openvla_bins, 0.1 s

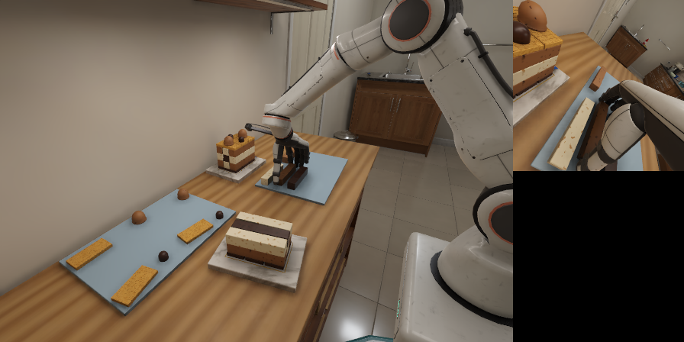R 115 -1 1003, 2 88 47, 49 -42 76, 136, tips 21 -17 174, 30 149 176, 6 147 178, -18 143 173, -39 143 148. Base. Camera 509, -1 -88 -47

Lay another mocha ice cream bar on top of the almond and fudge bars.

128 124 126 128 128 128 242 128 128 128 128 128 128 128 128 128 128 128 128 128 128 128 128 128 128
